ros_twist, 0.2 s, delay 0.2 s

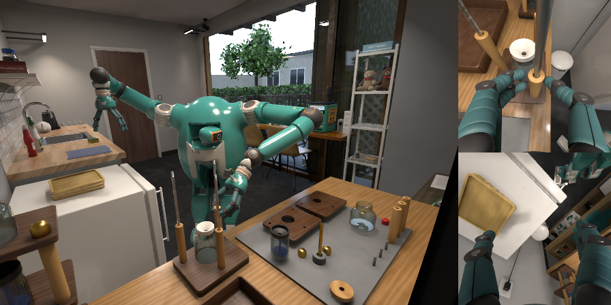R 249 -421 1158, 0 -1 -100, 0 100 -1, 126, tips 0 -75 146, 12 74 147, -12 74 147. L 520 137 904, 60 -49 -64, -64 -76 -2, 28, tips 0 24 146, 12 -22 147, -12 -21 147. Base. Camera 1189 284 1315, -95 -15 -28, -14 99 -5

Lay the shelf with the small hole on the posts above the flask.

right_twist: {linear: {x: 0.000, y: 0.000, z: 0.000}, angular: {x: 0.00, y: 0.00, z: 0.00}}
right_gripper: {position: 0.126}
right_thumb: {thumb_x: 0.000, thumb_y: 0.000, thumb_z: 0.000}
right_index: {index_x: 0.000, index_y: 0.000, index_z: 0.000}
right_middle: {middle_x: 0.000, middle_y: 0.000, middle_z: 0.000}
left_twist: {linear: {x: -0.018, y: 0.012, z: 0.020}, angular: {x: 0.00, y: 0.00, z: 0.00}}
left_gripper: {position: 0.033}
left_thumb: {thumb_x: 0.000, thumb_y: 0.000, thumb_z: 0.000}
left_index: {index_x: 0.000, index_y: 0.000, index_z: 0.000}
left_middle: {middle_x: 0.000, middle_y: 0.000, middle_z: 0.000}
cmd_vel: {linear: {x: 0.000, y: 0.000}, angular: {z: 0.00}}
